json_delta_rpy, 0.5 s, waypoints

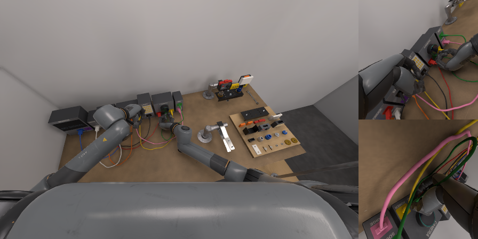R 541 83 852, 98 14 -12, -18 86 -48, 10, tips 19 29 124, 25 65 124, 6 46 116, -12 33 67. L 457 206 944, 5 -3 -100, -98 20 -5, 0, tips 22 -34 117, 25 -55 113, 6 -42 88, -12 -33 68. Base. Head 0 58. Camera 118 0 1484, 53 0 -85, 0 -100 0

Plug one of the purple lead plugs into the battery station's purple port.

{"right": {"position": {"x": -42.4, "y": -11.7, "z": 29.0}, "rotation": {"roll": 0.0, "pitch": -0.1, "yaw": -0.3}, "grip": 0.11, "thumb": {"thumb_x": -0.1, "thumb_y": 0.2, "thumb_z": 0.0}, "index": {"index_x": 0.0, "index_y": -0.9, "index_z": -0.3}, "middle": {"middle_x": 0.0, "middle_y": -0.8, "middle_z": -0.6}, "ring": {"ring_x": -0.3, "ring_y": 0.5, "ring_z": -0.4}}, "left": {"position": {"x": 0.4, "y": 0.0, "z": 0.0}, "thumb": {"thumb_x": -0.1, "thumb_y": 2.7, "thumb_z": 3.3}, "index": {"index_x": 0.0, "index_y": -2.4, "index_z": 3.9}, "middle": {"middle_x": 0.0, "middle_y": 0.5, "middle_z": 4.3}, "ring": {"ring_x": -0.2, "ring_y": 0.1, "ring_z": 0.0}}, "base": {"forward": -0.1, "left": 0.0, "turn_left": 0.0}}
